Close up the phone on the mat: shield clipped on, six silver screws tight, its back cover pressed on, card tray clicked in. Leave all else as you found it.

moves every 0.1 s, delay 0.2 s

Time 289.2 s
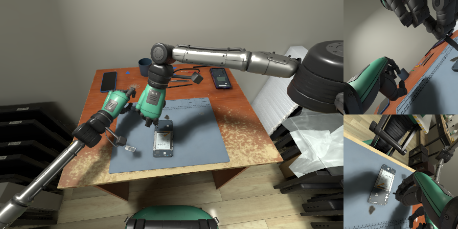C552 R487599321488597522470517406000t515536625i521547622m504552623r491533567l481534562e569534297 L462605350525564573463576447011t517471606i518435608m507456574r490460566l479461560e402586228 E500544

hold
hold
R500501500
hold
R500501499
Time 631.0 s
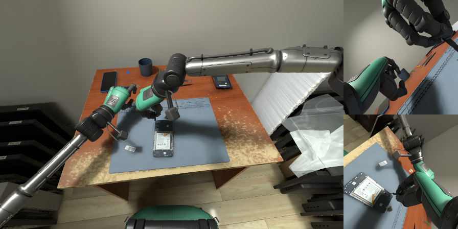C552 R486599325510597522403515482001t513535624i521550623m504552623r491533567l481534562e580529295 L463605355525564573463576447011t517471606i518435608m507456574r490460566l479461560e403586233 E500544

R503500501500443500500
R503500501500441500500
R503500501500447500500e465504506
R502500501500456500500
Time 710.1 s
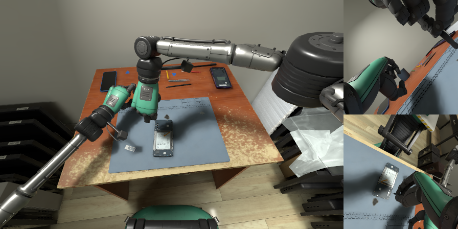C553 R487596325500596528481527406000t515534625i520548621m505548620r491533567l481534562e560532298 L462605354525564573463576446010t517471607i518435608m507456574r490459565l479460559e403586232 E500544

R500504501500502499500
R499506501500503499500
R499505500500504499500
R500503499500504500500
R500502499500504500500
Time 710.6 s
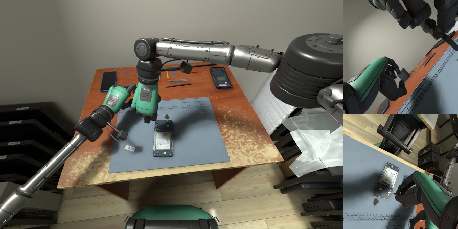C552 R486598325502596528478527406000t515534625i520548621m505548620r491533567l481534562e559533298 L463605354525564573463576446010t517471607i518435608m507456574r490459565l479460559e403586232 E500544

hold
hold
R500499500
hold
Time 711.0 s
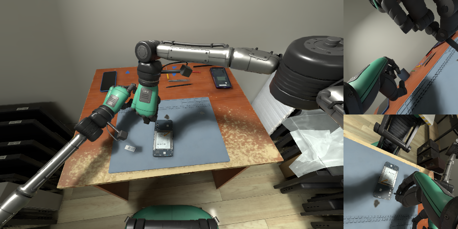C552 R486599325503596527474527407000t515534625i520548621m505548620r491533567l481534562e559533298 L462605354525564573463576446010t517471607i518435608m507456574r490459565l479460559e403586232 E500544

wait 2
R500500500500502501500
R500500500500503501500
hold
R501500500500501500500
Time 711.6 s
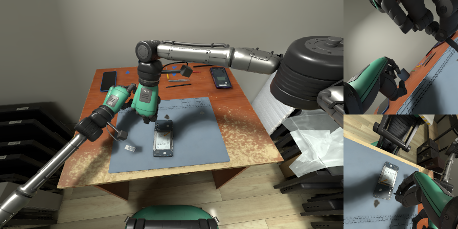C553 R486599325503596527472527408000t515534625i520548621m505548620r491533567l481534562e560533298 L463605354525564573463576446010t517471607i518435608m507456574r490459565l479460559e403586232 E500544

hold
hold
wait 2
R500501500
hold
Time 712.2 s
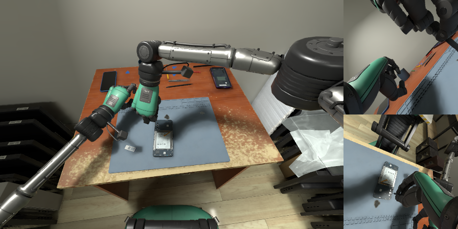C553 R487599325503596527471527408000t515534625i520548621m505548620r491533567l481534562e560533298 L463605354525564573463576446010t517471607i518435608m507456574r490459565l479460559e403586232 E500544

hold
hold
hold
R500499500
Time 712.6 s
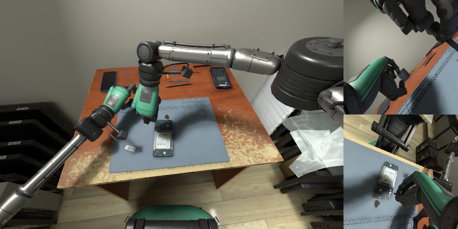C552 R487599325503596527471527408000t515534625i520547621m505548619r491533567l481534562e560533298 L463605354525564573463576446010t517471607i518435608m507456574r490459565l479460559e403586232 E500544

hold
R500499500500501500500
R500499500500502500500
R500499499500503500500
hold
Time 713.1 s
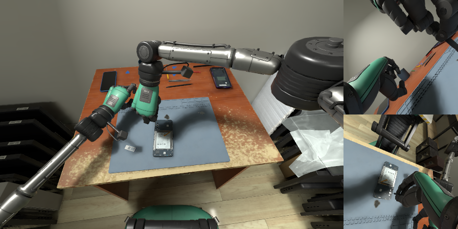C553 R487599325504596527471527408000t515534625i520548621m505548620r491533567l481534562e560533298 L463605354525564573463576446010t517471607i518435608m507456574r490459565l479460559e403586232 E500544

R500500500500501500500
hold
hold
hold
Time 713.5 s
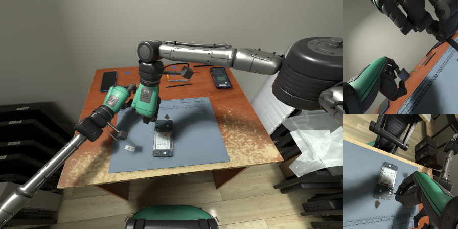C552 R487599325504596527468527409000t515534625i520548621m505548620r491533567l481534562e561533298 L462605354525564573463576446010t517471607i518435608m507456574r490459565l479460559e403586232 E500544

R499500499500502500500
R499500499500504500500
hold
hold
R500499500
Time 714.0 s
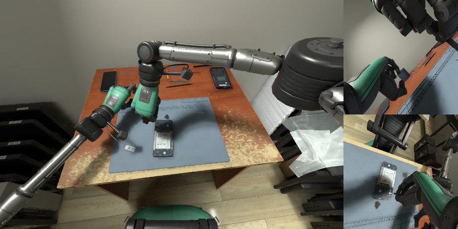C552 R486599325505596527465527410000t515534625i520548621m505548620r491533567l481534562e561533298 L463605354525564573463576446010t517471607i518435608m507456574r490459565l479460559e403586232 E500544

hold
hold
hold
R500500500500502500500
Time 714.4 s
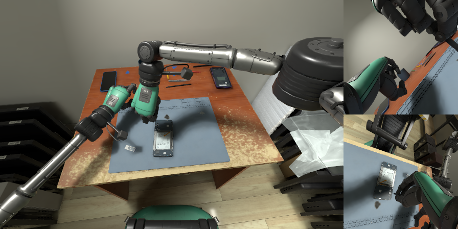C553 R486599325505596527465527410000t515534625i520548621m505548620r491533567l481534562e561533298 L463605354525564573463576446010t517471607i518435608m507456574r490459565l479460559e403586232 E500544

R500500500500504500500
hold
hold
hold
hold
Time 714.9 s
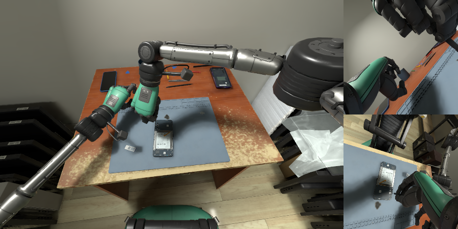C553 R486599325506596527462527412000t515534625i520548621m505548620r491533567l481534562e561533298 L463605354525564573463576446010t517471607i518435608m507456574r490459565l479460559e403586232 E500544

R500501500
hold
hold
hold
hold
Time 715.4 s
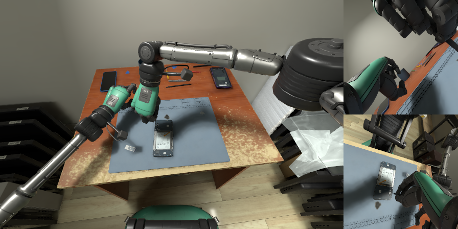C552 R486599325506596527462527412000t515534625i520547621m505548619r491533567l481534562e561534298 L463605354525564573463576446010t517471607i518435608m507456574r490459565l479460559e403586232 E500544

hold
R500499500
hold
R500499500500501500500e501496500
R500499500500502500500
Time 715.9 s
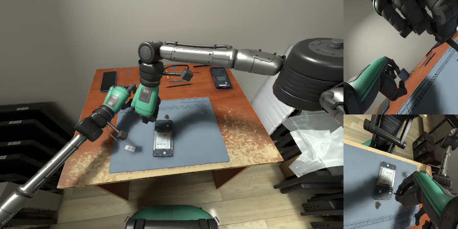C552 R486599325506596527462527411000t515534625i520548621m505548620r491533567l481534562e561534298 L463605354525564573463576446010t517471607i518435608m507456574r490459565l479460559e403586232 E500544

R500499500500503500500
R500500499500503500500
hold
hold
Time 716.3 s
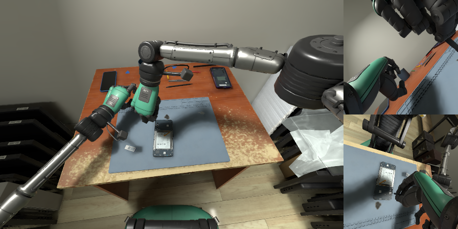C553 R486599325507596527459527413000t515534625i520548621m505548620r491533567l481534562e562533298 L463605354525564573463576446010t517471607i518435608m507456574r490459565l479460559e403586232 E500544

hold
R500499500500502500500
R500499500500504500500
hold
R500500500
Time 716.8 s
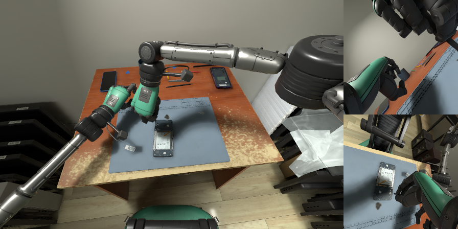C553 R486599325508596526457527414000t515534625i520548621m505548620r491533567l481534562e562533298 L463605354525564573463576446010t517471607i518435608m507456574r490459565l479460559e403586232 E500544

hold
hold
R499500500500502500500
R499500500500504500500
hold
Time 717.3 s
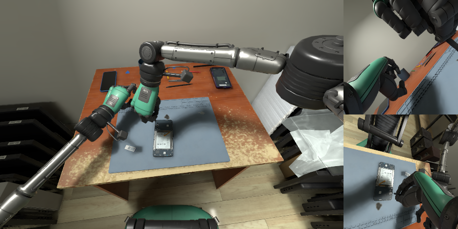C553 R486599325509596526455527415000t515534625i520548621m505548620r491533567l481534562e562533298 L463605354525564573463576446010t517471607i518435608m507456574r490459565l479460559e403586232 E500544

hold
hold
R500499500500502500500
R500499500500503500500
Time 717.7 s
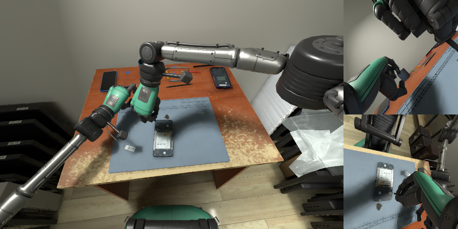C553 R486599325509596526453527416000t515534625i520548621m505548620r491533567l481534562e562533298 L463605354525564573463576446010t517471607i518435608m507456574r490459565l479460559e403586232 E500544

R500499500500503500500
hold
hold
R500501499
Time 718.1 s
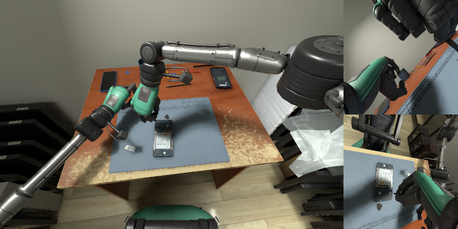C553 R486599325510596526450527418000t515534625i520548621m505548620r491533567l481534562e563533298 L463605354525564573463576446010t517471607i518435608m507456574r490459565l479460559e403586232 E500544

hold
hold
hold
hold
hold
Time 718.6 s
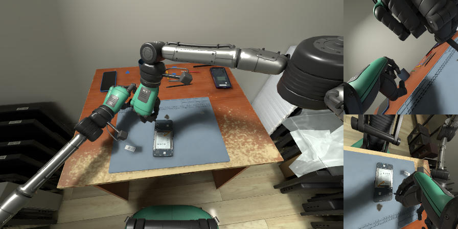C553 R486599325510596526450527418000t515534625i520548621m505548619r491533567l481534562e563533298 L463605354525564573463576446010t517471607i518435608m507456574r490459565l479460559e403586232 E500544

hold
R500499500
R500499500500501500500
R500499500500502500500
R500499500500502500500
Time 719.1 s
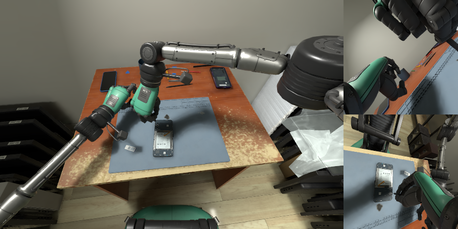C553 R486599325510596526450527418000t515534625i520548621m505548620r491533567l481534562e563533298 L463605354525564573463576446010t517471607i518435608m507456574r490459565l479460559e403586232 E500544

R500499500500502500500
hold
R500500500
hold
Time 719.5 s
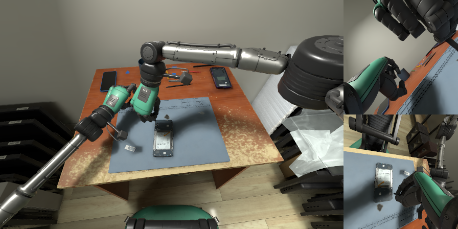C553 R486599325511596525447527419000t515534625i520548621m505548620r491533567l481534562e563533298 L463605354525564573463576446010t517471607i518435608m507456574r490459565l479460559e403586232 E500544

hold
R500500500500502500500
R499500500500504500500
hold
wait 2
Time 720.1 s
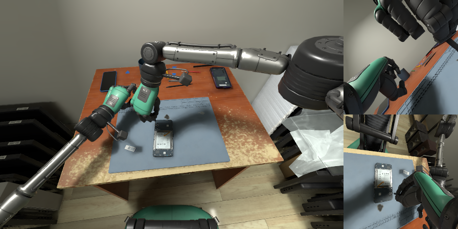C553 R486599325512596525445527421000t515534625i520548621m505548620r491533567l481534562e563533298 L463605354525564573463576446010t517471607i518435608m507456574r490459565l479460559e403586232 E500544

R500499500500502500500
R500499500500504500500
hold
hold
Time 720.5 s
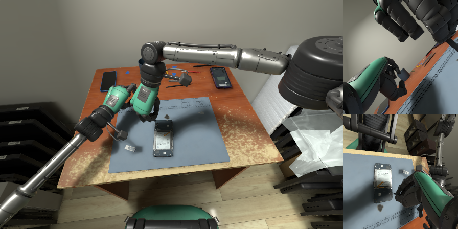C553 R486599325513596524442527423000t515534625i520548621m505548620r491533567l481534562e564533298 L463605354525564573463576446010t517471607i518435608m507456574r490459565l479460559e403586232 E500544

hold
R500500500500502500500
R500500500500504500500
hold
hold
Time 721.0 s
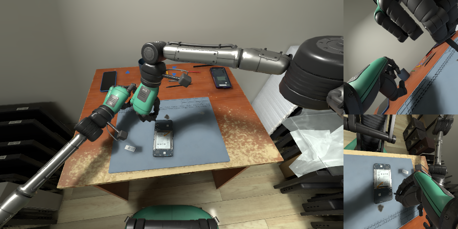C553 R486599325513596524441527424000t515534625i520548621m505548620r491533567l481534562e564533298 L463605354525564573463576446010t517471607i518435608m507456574r490459565l479460559e403586232 E500544

hold
R500499500500502500500
R500499500500504500500
hold
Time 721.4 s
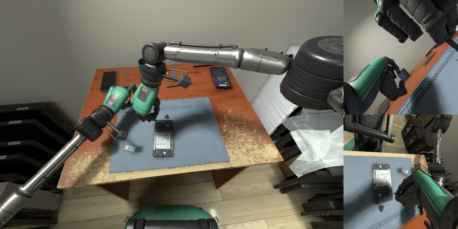C553 R486599325514596524439527426000t515534625i520548621m505548620r491533567l481534562e564533298 L463605354525564573463576446010t517471607i518435608m507456574r490459565l479460559e403586232 E500544

hold
hold
R500500500500502500500
R500500500500504500500e503496499
hold
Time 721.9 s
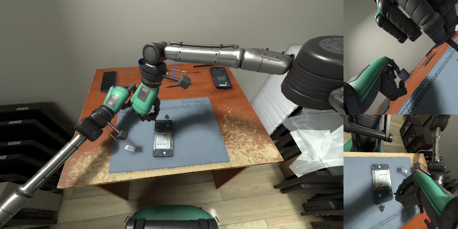C553 R486599325515596523437527428000t515534625i520548621m505548620r491533567l481534562e565533298 L462605354525564573463576446010t517471607i518435608m507456574r490459565l479460559e403586232 E500544

hold
hold
hold
R499500500500502500500
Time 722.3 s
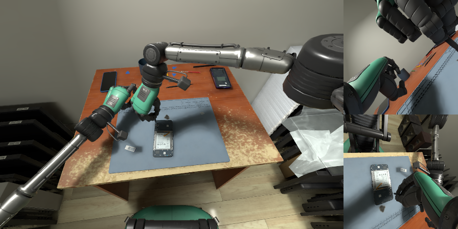C552 R486599325515596523434527430000t515534625i520548621m505548620r491533567l481534562e565532298 L462605354525564573463576446010t517471607i518435608m507456574r490459565l479460559e403586232 E500544

R499500500500504500500
hold
hold
hold
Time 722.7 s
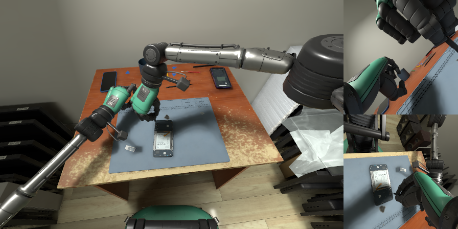C552 R486599325516596522432527432000t515534625i520548621m505548620r491533567l481534562e565532298 L463605354525564573463576446010t517471607i518435608m507456574r490459565l479460559e403586232 E500544

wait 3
R500501500
hold
hold
R501501500
R501501500500503500500
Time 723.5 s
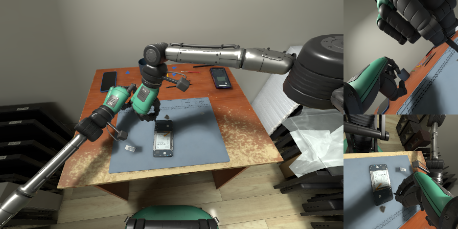C552 R486599325516596522432527432000t515534625i520547621m505548619r491533567l481534562e565532298 L463605354525564573463576446010t517471607i518435608m507456574r490459565l479460559e403586232 E500544

R500501500500507500500
R499501500500511500500
R499501500500513500500
R500501500500514500500
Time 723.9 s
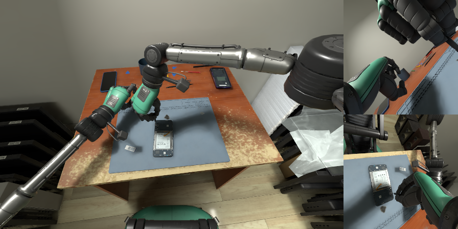C552 R486600325517596521428527437000t515534625i520547621m505548619r491533567l481534562e566532298 L463605354525564573463576446010t517471607i518435608m507456574r490459565l479460559e403586232 E500544

R500501500500515500500
R500501500500515500500
R499501500500514500500e504494500
R499501500500512500500t501504499
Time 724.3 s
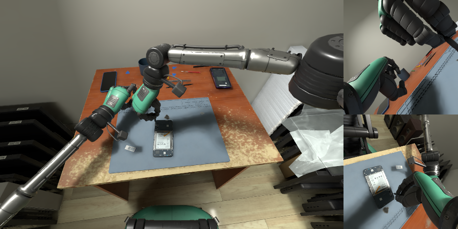C552 R486600325521596518417527452000t515534625i520547621m505548619r491533567l481534562e568531297 L463605354525564573463576446010t517471607i518435608m507456574r490459565l479460559e403586232 E500544

R500501500500510500500t501506499
R500500500t501505500i500499500m500498499
Rt500505500
Rt500506499
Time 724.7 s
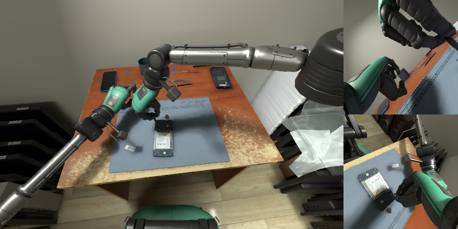C553 R485599324524596514410527465000t515533625i520547621m505548619r491533567l481534562e569529297 L462605354525564573463576446010t517471607i518435608m507456574r490459565l479460559e403586232 E500544

Rt500509498
hold
hold
R501499500
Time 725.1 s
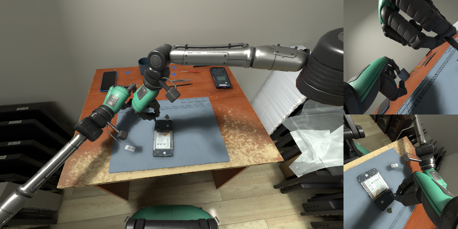C553 R485599324524596514410527466000t515534626i520547621m504548619r491533567l481534562e569529297 L462605354525564573463576446010t517471607i518435608m507456574r490459565l479460559e402586232 E500544

hold
R500498500
R499497500
hold
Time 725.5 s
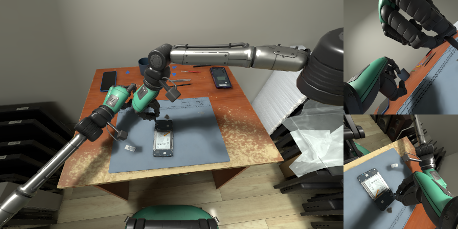C553 R486599324524596514410527466000t515535625i520548621m504549620r491533567l481534562e570529297 L463605354525564573463576446010t517471607i518435608m507456574r490459565l479460559e403586232 E500544

hold
hold
R501499501499490500500
R502499502497478501500
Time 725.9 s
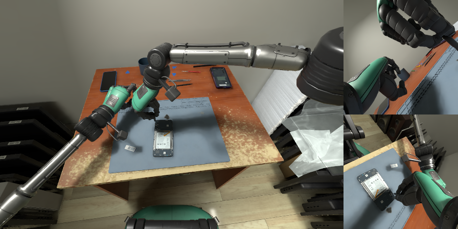C553 R485599324524596514410527466000t515535625i520548622m504549620r491533567l481534562e569529297 L463605354525564573463576446010t517471607i518435608m507456574r490459565l479460559e403586232 E500544

R502500502497466501500
R502501501499459500500e482506501
R503500500500455500500
R503499500501455500500
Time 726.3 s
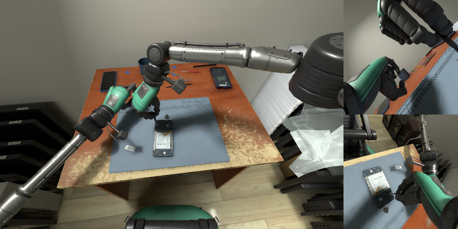C552 R486598325517597518426525437000t515535625i521548622m504549620r491533567l481534562e565533298 L463605354525564573463576446010t517471607i518435608m507456574r490459565l479460559e403586232 E500544

R502500500500461500500e480501501
R501500501500469500500
hold
R500501501500497500500
